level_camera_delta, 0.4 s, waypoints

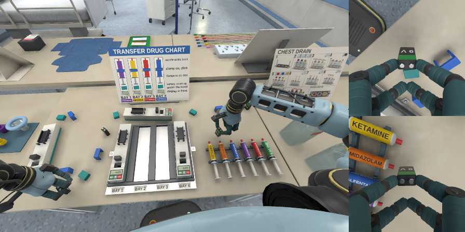R 225 523 336, 1 100 0, -41 0 91, 20, tips 19 -18 130, 19 18 131, -19 7 127, -19 -5 126. L -395 531 106, 9 99 12, -82 0 58, 21, tips 19 18 130, 19 -19 131, -19 -7 127, -19 7 127. Base. Camera 611, 0 79 61, 100 0 0

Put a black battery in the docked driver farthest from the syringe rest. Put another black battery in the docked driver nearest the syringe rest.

R462445474500462493485t500507498i500486495m500500500r500500501 L519478506497541500485t500495499i500510497m500496501r500504502 B500500500
